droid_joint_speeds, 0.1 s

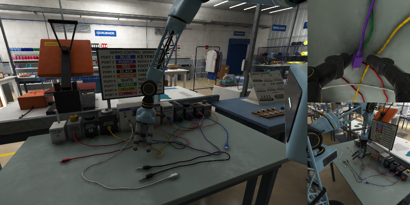R joints 29 64 22 104 -54 14 -98, 698 -96 32, 12 10 -99, -65 76 -1, 24, tips 0 -24 176, 30 124 157, 0 22 178, -30 124 157. Torso joints 714. Camera 196 412 451, 61 -73 -30, -77 -64 -1

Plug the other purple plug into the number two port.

[0.01, 0.01, 0.02, -0.02, 0.00, 0.02, -0.02, 0.85, 0.000, 0.000, 0.000, 0.000, 0.000, 0.000, 0.000, 0.000, 0.000, 0.000, 0.000, 0.000, 0.000]
